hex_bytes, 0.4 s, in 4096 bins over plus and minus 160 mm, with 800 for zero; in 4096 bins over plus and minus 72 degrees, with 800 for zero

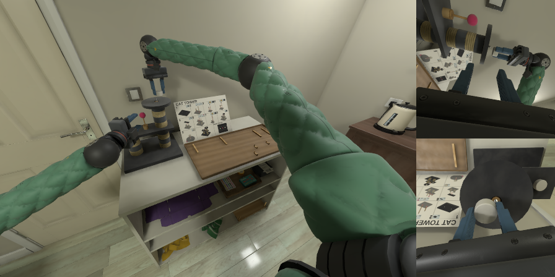R -269 224 772, 0 100 -1, -78 -1 -63, 38. L -307 279 530, 6 0 100, 0 -100 0, 44. Base. Head -22 34. Camera 1467, 0 57 82, 100 -1 0

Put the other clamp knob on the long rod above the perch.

6C395E89280E803752BD18058017FC8008008009A0800800800800800
